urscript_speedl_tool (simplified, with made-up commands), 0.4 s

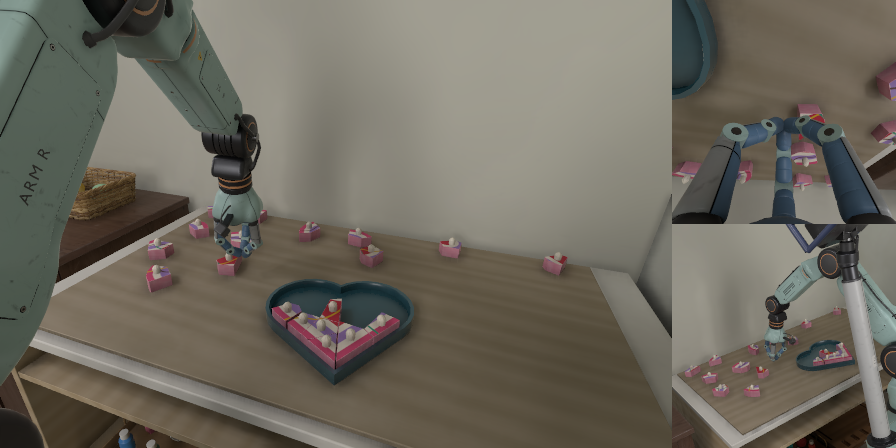R -187 370 699, -5 98 20, -82 -15 55, 0, tips 0 -9 145, 7 4 145, -7 4 144. Base. Camera 452, 1 40 92, 100 -2 0

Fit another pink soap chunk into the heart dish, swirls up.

speedl(in_tool([-0.089, 0.249, 0.053, -0.22, -0.22, -0.19]), a=5)
rq_move(245)
set_thumb([0.000, -0.002, 0.002])
set_index([0.008, 0.004, 0.005])
set_middle([-0.007, 0.005, 0.005])
set_base([0.000, 0.000, 0.000])
